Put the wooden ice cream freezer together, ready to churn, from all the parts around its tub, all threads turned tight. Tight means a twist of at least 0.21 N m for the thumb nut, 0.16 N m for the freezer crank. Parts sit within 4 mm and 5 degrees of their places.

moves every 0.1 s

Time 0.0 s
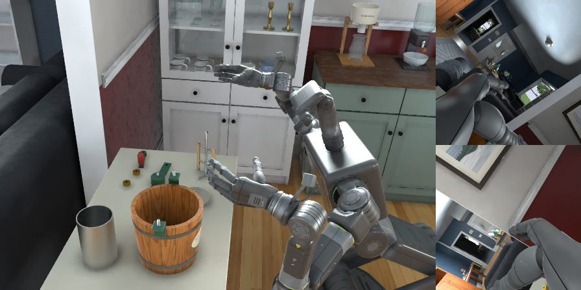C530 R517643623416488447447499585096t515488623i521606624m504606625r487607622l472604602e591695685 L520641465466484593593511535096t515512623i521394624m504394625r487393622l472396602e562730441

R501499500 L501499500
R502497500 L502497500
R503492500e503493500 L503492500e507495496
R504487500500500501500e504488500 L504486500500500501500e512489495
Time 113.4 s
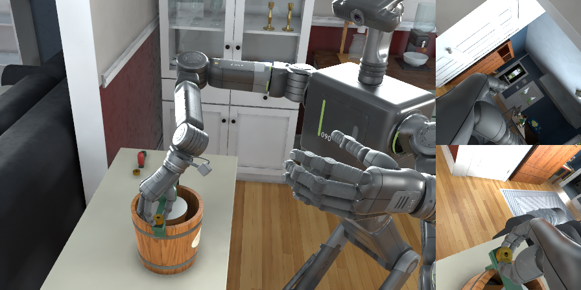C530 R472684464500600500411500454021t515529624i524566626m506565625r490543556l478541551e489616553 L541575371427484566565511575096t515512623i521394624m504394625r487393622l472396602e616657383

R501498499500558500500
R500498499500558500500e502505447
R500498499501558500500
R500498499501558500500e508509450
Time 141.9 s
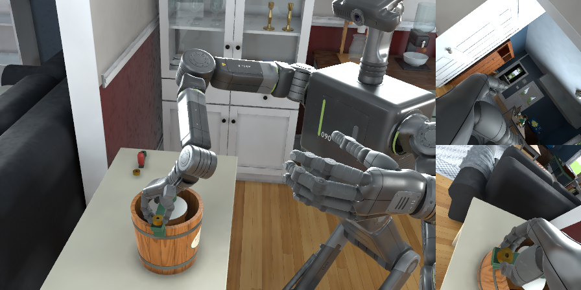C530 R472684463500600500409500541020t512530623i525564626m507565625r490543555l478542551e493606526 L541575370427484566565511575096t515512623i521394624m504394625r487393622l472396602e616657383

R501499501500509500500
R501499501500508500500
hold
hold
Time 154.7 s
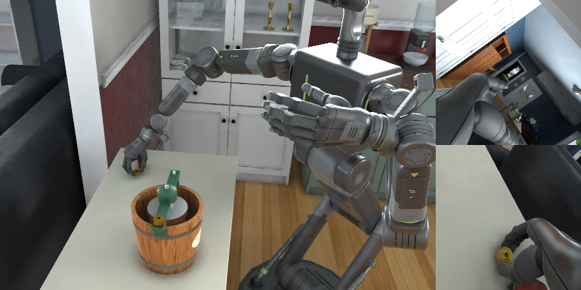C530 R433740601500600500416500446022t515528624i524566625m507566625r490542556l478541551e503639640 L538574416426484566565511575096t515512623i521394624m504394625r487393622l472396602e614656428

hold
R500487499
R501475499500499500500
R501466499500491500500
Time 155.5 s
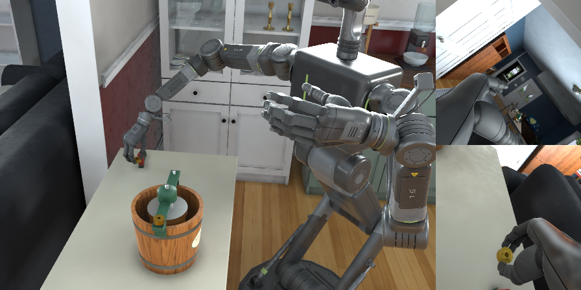C530 R435722596500600501439500421022t515529624i523566625m506565625r490543556l478542551e507633646 L539574416426484566565511575096t515512623i521394624m504394625r487393622l472396602e614656428

R517477467500467499500e494497494
R518477466499467500500e492497492
R518477466499467500500
R518477468500468500500
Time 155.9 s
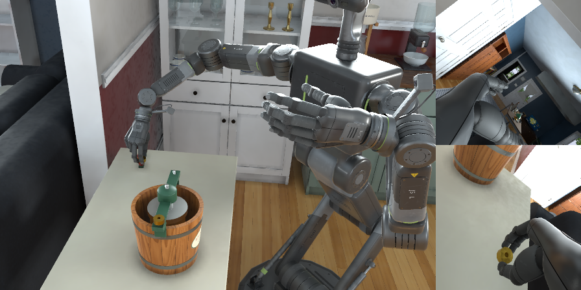C530 R442713583500600500481500402022t515529624i523566625m506565625r490543556l478542551e504632643 L538574416426484566565511575096t515512623i521394624m504394625r487393622l472396602e614657428

R518478467500468500500
R518477467500468499500
R518477467500467499500
R518477467500467500500e482498474
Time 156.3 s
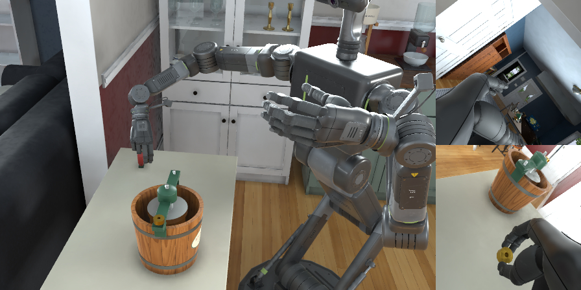C530 R450704570500600500527500404022t515529624i523566625m506565625r490543556l478542551e499633636 L538574416426484566565511575096t515512623i521394624m504394625r487393622l472396602e614657428

R519477467500467500500e483496473
R519477467500468500500e483496470
R519477468500468499500
R518477467500468499500
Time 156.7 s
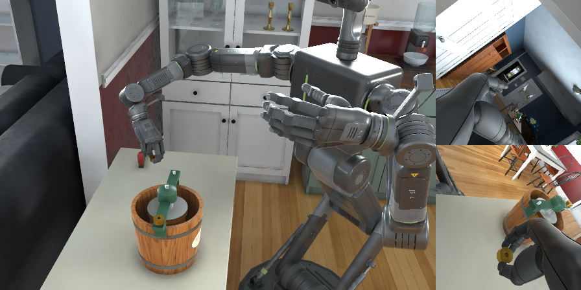C530 R458695557500600500567500426022t515529624i523566625m506565625r490543556l478542551e493631624 L538574416426484566565511575096t515512623i521394624m504394625r487393622l472396602e614656428

R518478467500468500500
R519477467500467500500
R519477468500468500500e488491460
R519477467500468500500
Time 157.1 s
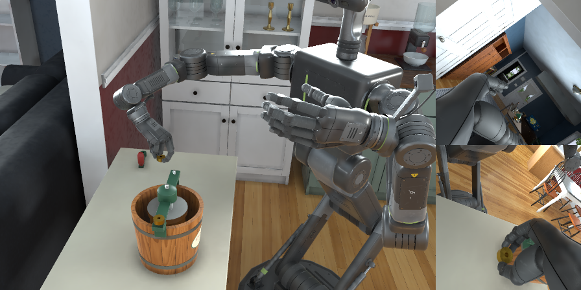C530 R465687544500600500593500463022t515529624i523566625m506565625r490543556l478542551e488630608 L538575416426484566565511575096t515512623i521394624m504394625r487393622l472396602e614657428

R518477467500468500500
R518477468500467500500
R518477468500467500500
R517481470500468500500e500485454
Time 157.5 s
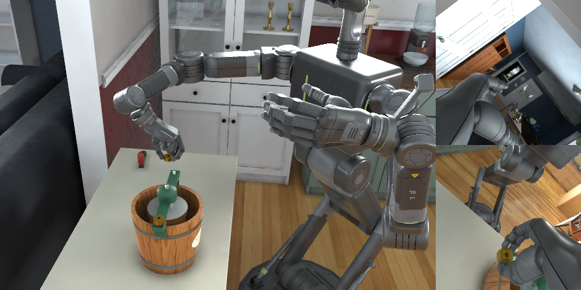C530 R473678531500600500600500509022t515529624i523566625m506565625r490543556l478542551e486626590 L538575416426484566565511575096t515512623i521394624m504394625r487393622l472396602e614657428

R516486473500469500500e502479456
R512498481500476500500e503481466
R506510491500486500500e502494478
R502512498500494500500
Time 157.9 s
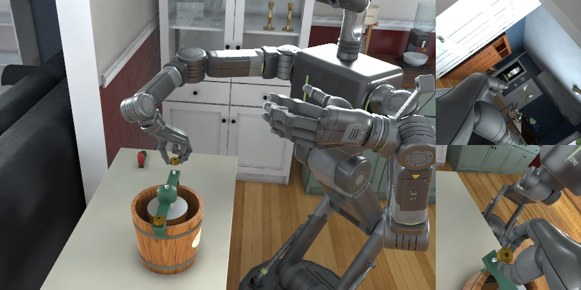C530 R478677522500600500591500542022t515529624i523566625m506565625r490543556l478542551e487620577 L539575415426484566565511575096t515512623i521394624m504394625r487393622l472396602e614657428

hold
hold
Rt499509498m500494498
hold
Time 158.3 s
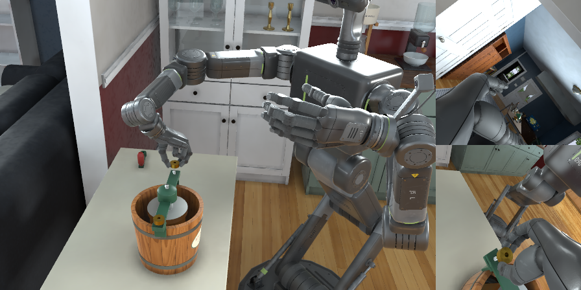C530 R478678522500600500590500544022t515529624i523566625m506565625r490543556l478542551e488620576 L539575416426484566565511575096t515512623i521394624m504394625r487393622l472396602e614657428

Rt499508498m500495498
Rt500506499i500497499m500496499
R500499503
hold
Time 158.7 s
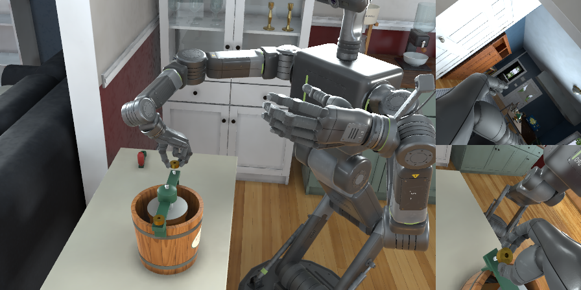C530 R478678522500600500590500543023t514527624i523566625m506565625r490543556l478542551e488620576 L539575416426484566565511575096t515512623i521394624m504394625r487393622l472396602e614657428

R500499503t500508498
hold
hold
hold
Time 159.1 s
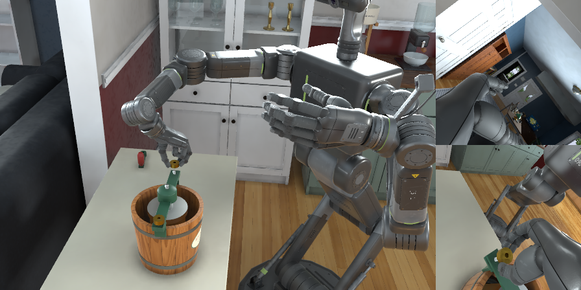C530 R478678522500600500590500543022t514528624i523566625m506565625r490543556l478542551e488620577 L539575416426484566565511575096t515512623i521394624m504394625r487393622l472396602e614657428

R500500501
R500502501
R500504502
R500505502
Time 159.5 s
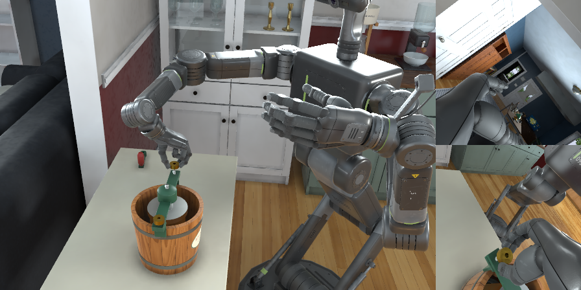C530 R477680522500600500590500543022t514528624i523566625m506565625r490543556l478542551e488621576 L539575416426484566565511575096t515512623i521394624m504394625r487393622l472396602e614657428

R500506502t501507498l501500501
R500506501
R500505501
R501504501
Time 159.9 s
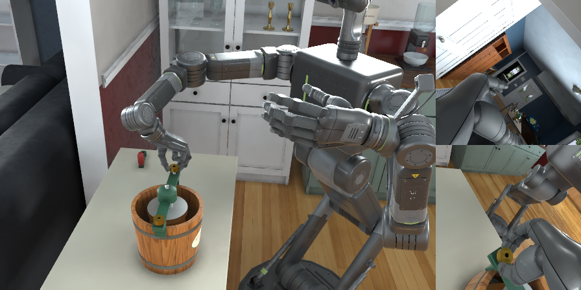C530 R477682522500600500590500543023t514528624i523566625m506565625r490543556l479542551e488623576 L539575416426484566565511575096t515512623i521394624m504394625r487393622l472396602e614657428

R501505501
R501504501
hold
R500499501t501508498m500496498
Rt501509498i499496499
Rm500495498
hold
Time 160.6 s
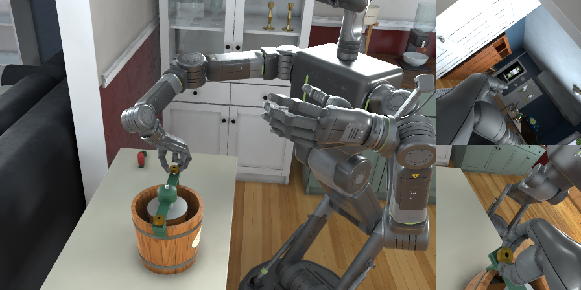C530 R477683522500600500590500543022t515528624i523566625m506565625r490543556l479542551e488623576 L539575416426484566565511575096t515512623i521394624m504394625r487393622l472396602e614657428

hold
hold
R500499502500511500500
R500499502500524500500
R500499502500537500500
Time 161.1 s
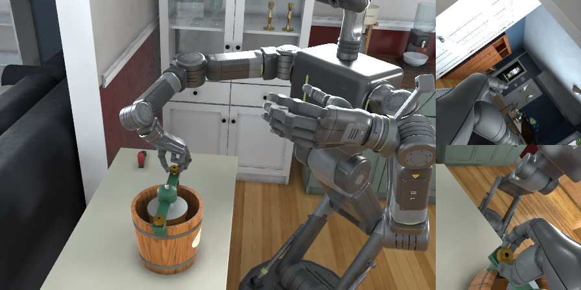C530 R477683522500600500597500523022t514528624i523566625m506565625r490543556l479542551e487624579 L539575415426484566565511575096t515512623i521394624m504394625r487393622l472396602e614657428

R500499502500546500500l500500499e498502540
R500499502499551500500t501509498
R500499502499552500500t501510498i500495499m500494498e501499550
R500499502499552500500
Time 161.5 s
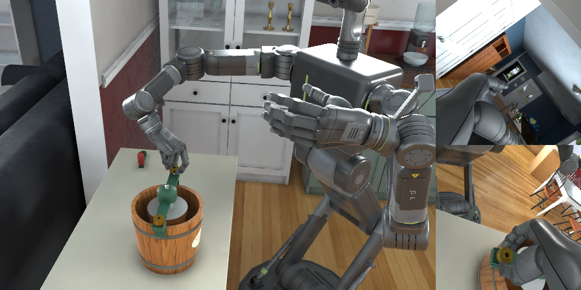C530 R477683523500600500589500454022t514528624i524566625m506565625r490543556l478542551e486625596 L539575416426484566565511575096t515512623i521394624m504394625r487393622l472396602e614657428

R500499502500552500500
R500499502500553500500e510492548
R500499502499551501500
R500499502499546501500e510484533
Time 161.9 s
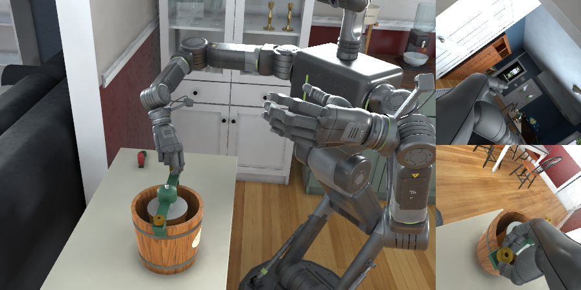C530 R477683523500600500537501407022t514529624i524566625m506566625r490543556l478542550e489622615 L539575416426484566565511575096t515512623i521394624m504394625r487393622l472396602e614656428

R500499502499541500500e508481523
R500499502499537500500
R500499502500536501500
R501499502500534500500
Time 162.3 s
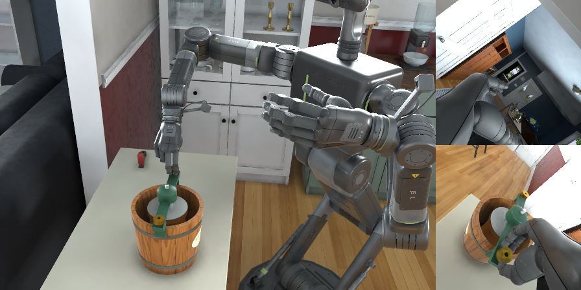C530 R477683523500600500486500401022t515529624i524566625m506566625r490543556l478542550e491615621 L539575416426484566565511575096t515512623i521394624m504394625r487393622l472396602e614656428

R501500502500534500500e501502502 Le499500500
R501500502500537500500
R500499502500540500500
R500499501500543500500
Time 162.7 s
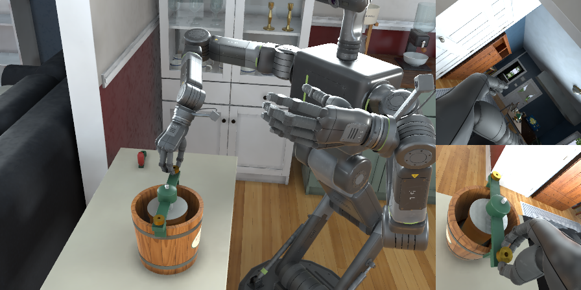C530 R478683523500600500438500421022t515529624i524566625m506565625r490543556l478542550e491616621 L539575416426484566565511575096t515512623i521394624m504394625r487393622l472396602e613657428

R500499501500547500500
R501499501500551500500e489504461
R500499501500553500500
R500499501501553501500e490502449
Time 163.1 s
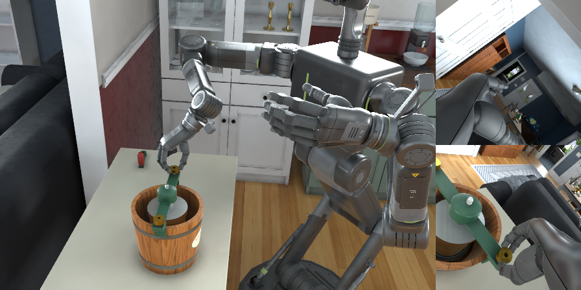C530 R478683523500600500402500480022t515528624i524566625m506564625r490543556l478542550e487619607 L539574416426484566565511575096t515512623i521394624m504394625r487393622l472396602e614656429

R500499501501553501500
R501499501501553500500e496505451
R501499501500552500500e500493452
R501499501500552500500e503477453
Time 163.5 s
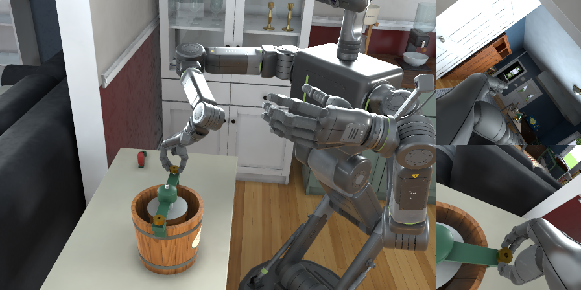C530 R478683523500600500414500551022t514528624i524565625m506564625r490543556l478542550e486619588 L539575415426484566565511575096t515512623i521394624m504394625r487393622l472396602e613656428

R500499501500552500500t502509498i499496499m500496498e506467455
R500499501500547500500t502510498e509470462
R500498501500538500500e508479472
R500499501500525500500i499495499m500495498e506488481
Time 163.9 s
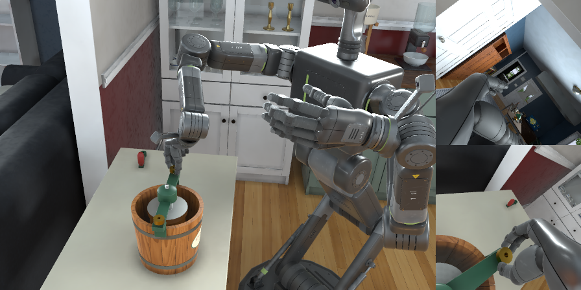C530 R478683522500600500459500591022t514528624i524566625m506565625r490543556l478542550e489608572 L539575415426484566565511575096t515512623i521394624m504394625r487393622l472396602e614656428

R500499502500512500500
hold
Rt502507499i499497499m500497499
hold
Rt501506499i499498499m500498499
R500499501t500502500i500499500m500499500
R499500501500498500500t500499500i501500500m500501500
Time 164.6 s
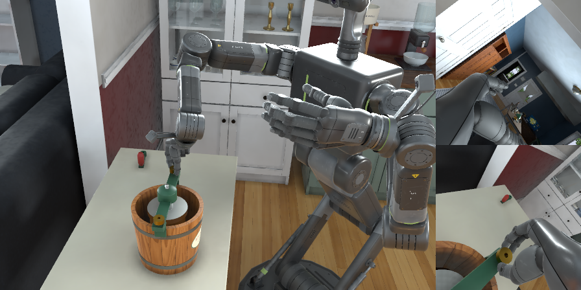C530 R478683523500600500464500593023t514527625i523566625m506565625r490543556l478542550e490607570 L539575416426484566565511575096t515512623i521394624m504394625r487393622l472396602e614656428

R499500501500489500500i500501500m500501500
R500500501499476500500t500498500i500502500m500502500
R500499502499462500500t500498500i500503500m500502500
R501499502500452500500t500494500i500506500m500506500r500499502l500499501e498486525
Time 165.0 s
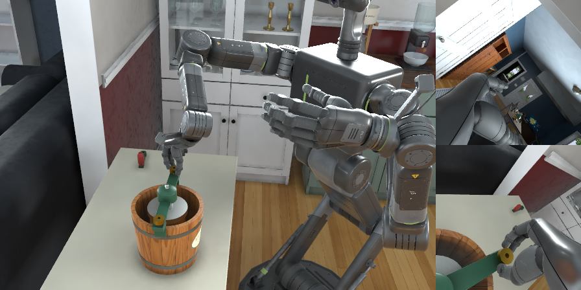C530 R477684522500600500437500578027t514525625i524568625m506567625r490543556l478542550e489605574 L539575415426484566565511575096t515512623i521394624m504394625r487393622l472396602e614656428

R501498502500448500500t501495500i500504500m500506500l501497503
R501499502500446500500i500503500m500504500r500498506l500499504e499488536
R501499502500446500500r500499504l500499503
R501499502500445500500l500499505e499504552
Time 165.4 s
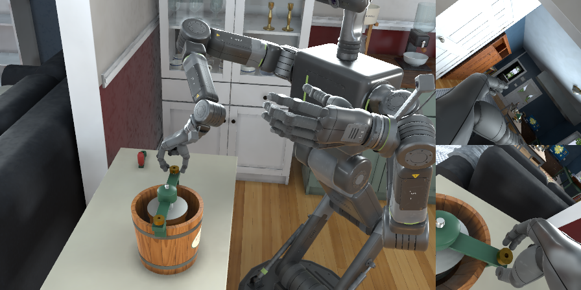C530 R478684523500600500401500514037t515520625i524573625m506573625r490541561l478540554e489600589 L539575416426484566565511575096t515512623i521394624m504394625r487393622l472396602e614657428

R500499502500446500500r500500502
R500500502500446500500l501500504e504515556
R500499502499447500500r500500502
R499499502499449500500r500500502
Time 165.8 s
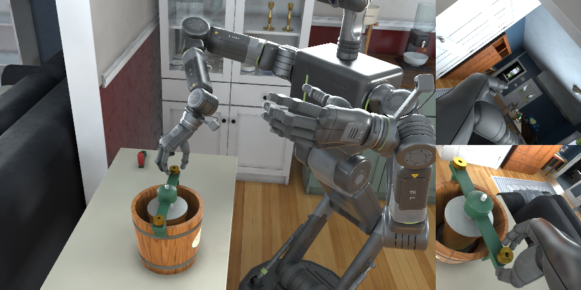C530 R478684523500600501418501442037t515520625i524573625m506573625r490541563l479539559e489604610 L539575416426484566565511575096t515512623i521394624m504394625r487393622l472396602e614657428

R499499502499456500500r500500502
R499499501499466500500r500500502
R499499501500471500500
R499498501500471500500
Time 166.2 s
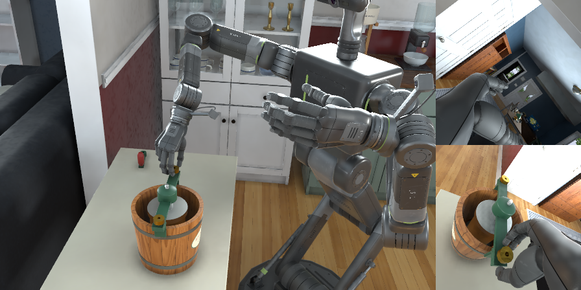C530 R478684523500600501459501409037t515520625i524573625m506573625r490541565l479539560e491603617 L539575416426484566565511575096t515512623i521394624m504394625r487393622l472396602e614657428

R499498500500472500500e500504503
R500499500499472500500e498521506
R501500501500473500500e497529506
R500499502500471500500
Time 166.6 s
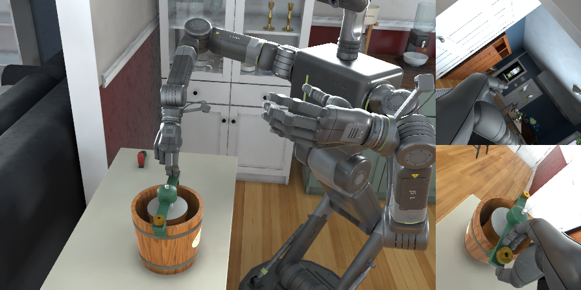C530 R477684523500600500497500400037t515520625i524573625m506573625r490541566l479539560e491609619 L539575416426484566565511575096t515512623i521394624m504394625r487393622l472396602e614657428

R500499502500466500500
R501499501499460500500
R501499500500455500500
R501499500500450500500e490513463
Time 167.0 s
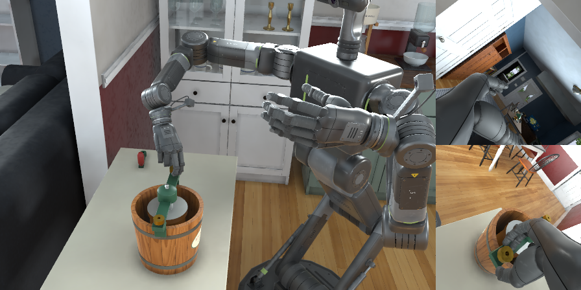C530 R477684523500600500549500413037t515520625i524573625m506573625r490541566l479539560e488618613 L538575416426484566565511575096t515512623i521394624m504394625r487393622l472396602e614657428

R501499500500447500500
R501499500500446500500
R501500500500446500500e495505447
R501499500500445501500
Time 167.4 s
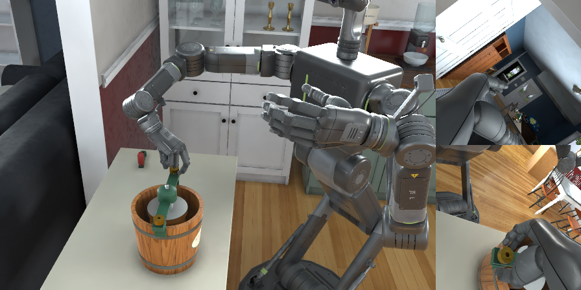C530 R477684523500600500595499469037t515520625i524573625m506573625r490541566l479539560e486621594 L538575416426484566565511575096t515512623i521394624m504394625r487393622l472396602e614657428

R501499500500451501500e501498453
R500499501501461501500
R500499502501474501500
hold
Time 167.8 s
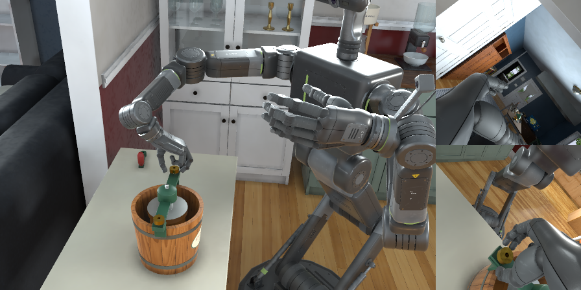C530 R477684522500600500597500525037t515520625i524573625m506573625r490541566l479539560e487621580 L539575415426484566565511575096t515512623i521394624m504394625r487393622l472396602e614657428

hold
hold
hold
Rt500505499i500497500m500497500
